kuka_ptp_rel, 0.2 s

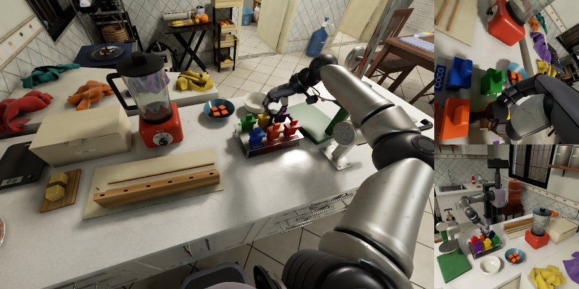R joints 108 66 75 66 -56 -73 -54, 544 -359 152, -2 -2 -100, 64 77 -3, 24, tips 12 18 104, 20 55 105, 5 55 105, -8 34 51. Torso joints 806. Base. Head -16 50. Camera 124 -24 564, 61 -18 -77, -28 -96 0

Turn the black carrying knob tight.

PTP_REL {A1 3.75, A2 4.94, A3 -1.98, A4 13.04, A5 -19.01, A6 7.02, A7 34.21}
GRIP(9.4)
SET_thumb({thumb_x 0.6, thumb_y 2.6, thumb_z -0.5})
SET_index({index_x -0.1, index_y -1.6, index_z -0.3})
SET_middle({middle_x 0.3, middle_y -1.6, middle_z -1.1})
SET_ring({ring_x 0.0, ring_y 0.0, ring_z -1.0})
